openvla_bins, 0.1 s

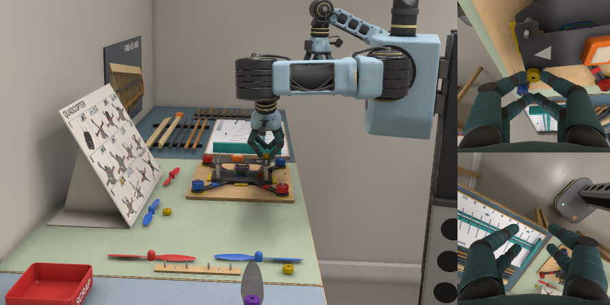R 294 -249 1962, -2 97 26, 45 24 -86, 42, tips 19 -29 131, 19 29 131, -19 29 131, -19 -29 131. L 109 -8 1684, 5 82 57, -98 -6 18, 16, tips 19 15 131, 19 -17 131, -19 -6 127, -19 6 127. Base. Camera 509, 2 -97 -26

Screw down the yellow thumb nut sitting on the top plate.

128 128 128 128 128 128 96 128 128 128 128 128 128 128 128 128 128 128 128 130 128 127 128 170 140 3 128 128 128 128 128 128 128 128 128 128 128 128 128 128 128
